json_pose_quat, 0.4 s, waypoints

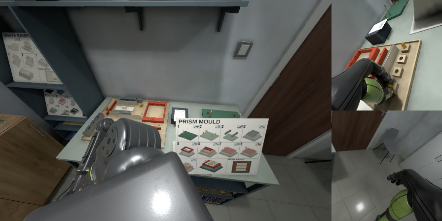R 329 -380 1211, 1 0 -100, 100 1 1, 96, tips 15 -12 123, 21 106 124, 4 106 125, -13 107 122, -28 104 102. L 52 507 840, 9 2 -100, -96 -25 -9, 3, tips 16 -37 124, 24 -56 125, 6 -55 125, -10 -40 63, -21 -40 56. Base. Head 66 43. Camera 52 75 1433, 30 67 -68, 91 -41 0
{"right": {"position": [0.329, -0.380, 1.211], "rotation": [0.001, 0.704, 0.710, 0.002], "gripper": 0.096, "thumb": [0.015, -0.012, 0.123], "index": [0.021, 0.106, 0.124], "middle": [0.004, 0.106, 0.125], "ring": [-0.013, 0.107, 0.122], "little": [-0.028, 0.104, 0.102]}, "left": {"position": [0.052, 0.507, 0.840], "rotation": [0.036, -0.790, 0.611, -0.028], "gripper": 0.003, "thumb": [0.016, -0.037, 0.124], "index": [0.024, -0.056, 0.125], "middle": [0.006, -0.055, 0.125], "ring": [-0.010, -0.040, 0.063], "little": [-0.021, -0.040, 0.056]}, "base": [0.000, 0.000, 0.000], "head": [1.150, 0.752]}

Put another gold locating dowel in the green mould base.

{"right": {"position": [0.328, -0.380, 1.211], "rotation": [-0.001, 0.707, 0.707, 0.000]}, "left": {"position": [0.055, 0.509, 0.879], "gripper": 0.000, "thumb": [0.016, -0.047, 0.120], "index": [0.022, -0.051, 0.123], "middle": [0.006, -0.050, 0.122], "ring": [-0.010, -0.040, 0.059], "little": [-0.021, -0.040, 0.054]}, "head": [1.146, 0.752]}
